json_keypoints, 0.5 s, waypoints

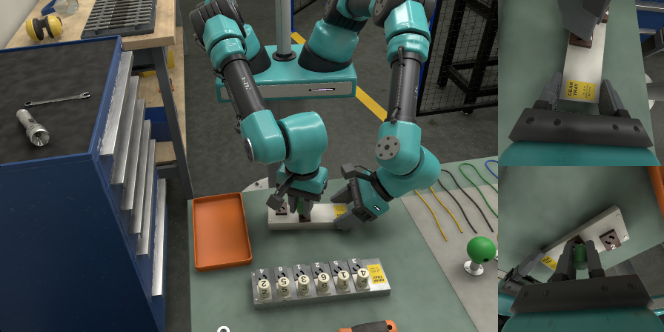R 779 23 58, 0 0 -100, -40 -92 0, 20. L 767 111 25, 0 -74 -67, -100 0 0, 60. Camera 1460 -15 739, -77 -8 -64, -4 100 -7
{"right": {"points": [778.8, 22.9, 178.1, 786.4, 41.0, 58.1, 770.6, 4.2, 58.2]}, "left": {"points": [766.8, 200.3, 105.2, 727.0, 111.4, 24.6, 806.8, 111.5, 24.6]}}

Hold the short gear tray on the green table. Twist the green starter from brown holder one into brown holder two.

{"right": {"points": [760.5, -17.7, 178.5, 764.7, -8.8, 58.5, 756.4, -27.0, 58.5]}, "left": {"points": [766.8, 200.7, 105.2, 731.9, 111.7, 24.6, 802.0, 111.8, 24.6]}}
